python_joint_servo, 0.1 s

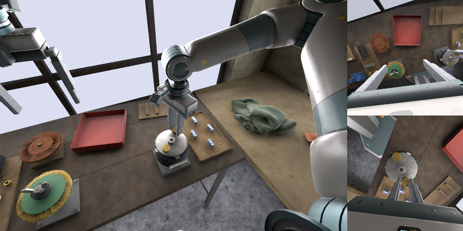R joints 109 35 -109 125 -82 75 151, 481 -137 942, 0 0 -100, 90 43 0, 26. L joints 110 42 -83 111 -68 103 -107, 519 199 1123, 0 0 -100, 0 -100 0, 128. Torso joints 662. Base. Camera 133 -23 1388, 67 -21 -72, -29 -96 0
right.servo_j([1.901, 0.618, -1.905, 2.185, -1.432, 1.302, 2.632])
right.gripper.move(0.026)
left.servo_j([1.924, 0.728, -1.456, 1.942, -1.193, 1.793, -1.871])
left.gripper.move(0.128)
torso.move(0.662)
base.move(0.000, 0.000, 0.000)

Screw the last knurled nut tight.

right.servo_j([1.903, 0.619, -1.907, 2.186, -1.431, 1.302, 2.657])
right.gripper.move(0.000)
